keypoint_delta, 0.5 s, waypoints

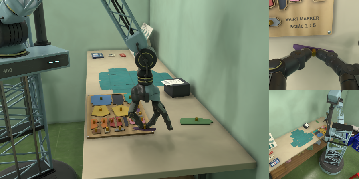R 42 522 974, 0 100 -1, 100 0 6, 7, tips 0 -17 175, 30 95 176, 0 13 178, -30 97 175. Base. Camera 582, 0 36 93, 100 0 0

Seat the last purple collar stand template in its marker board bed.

R466500552512500488486501514t500508497i500499500m500485494r500497501 B500500500
